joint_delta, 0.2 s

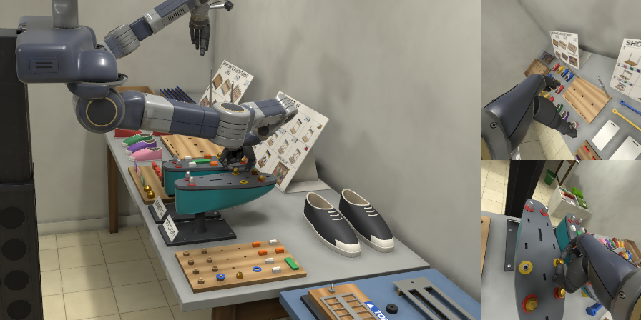R joints -1 81 -85 36 117 -98 -108, 497 29 155, -3 1 -100, -83 56 3, 5, tips 19 32 106, 18 60 108, 6 45 63, -10 43 56, -22 42 51. L joints 56 100 -57 54 44 -104 53, 539 559 428, -1 0 -100, -34 -94 0, 96, tips 15 12 123, 21 -106 124, 4 -106 125, -13 -107 122, -28 -104 102. Torso joints 644. Base. Camera -43 -1451 753, 33 88 -33, 94 -33 6

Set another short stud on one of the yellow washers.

R604481502646505638693495t500508496i502490495m500499501r500500500l501499500 L500500500500500499500500 B500500500
